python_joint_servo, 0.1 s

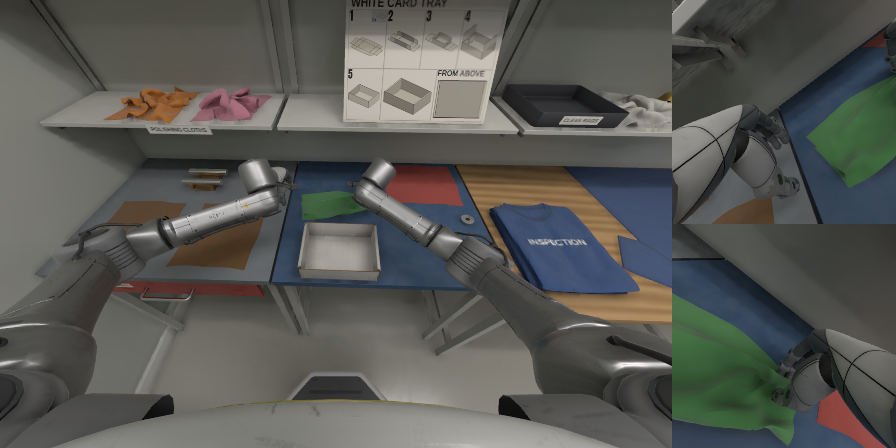R joints 46 21 -46 75 17 -69 53, 777 -114 18, 2 0 -100, 100 -3 2, 15, tips 16 33 135, 24 64 136, 6 64 135, -11 59 131. L joints 47 44 -59 102 21 -67 68, 722 178 86, 14 -1 -99, -99 4 -14, 54, tips 13 -16 134, 24 -86 135, 6 -86 135, -12 -86 132. Torso joints 716. Base. Head 0 50. Camera 132 1 630, 64 0 -77, 0 -100 0
right.servo_j([0.802, 0.360, -0.802, 1.306, 0.289, -1.196, 0.929])
right.gripper.move(0.015)
right.move_thumb(0.016, 0.033, 0.135)
right.move_index(0.024, 0.064, 0.136)
right.move_middle(0.006, 0.064, 0.135)
right.move_ring(-0.011, 0.059, 0.131)
left.servo_j([0.817, 0.776, -1.031, 1.782, 0.372, -1.171, 1.187])
left.gripper.move(0.054)
left.move_thumb(0.013, -0.016, 0.134)
left.move_index(0.024, -0.086, 0.135)
left.move_middle(0.006, -0.086, 0.135)
left.move_ring(-0.012, -0.086, 0.132)
torso.move(0.716)
base.move(0.000, 0.000, 0.000)
head.move(0.001, 0.873)

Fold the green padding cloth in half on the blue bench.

right.servo_j([0.833, 0.351, -0.818, 1.238, 0.304, -1.153, 0.930])
right.gripper.move(0.012)
right.move_thumb(0.015, 0.034, 0.134)
right.move_index(0.024, 0.063, 0.136)
left.servo_j([0.818, 0.776, -1.031, 1.782, 0.374, -1.172, 1.186])
left.move_index(0.025, -0.087, 0.135)
head.move(0.002, 0.873)
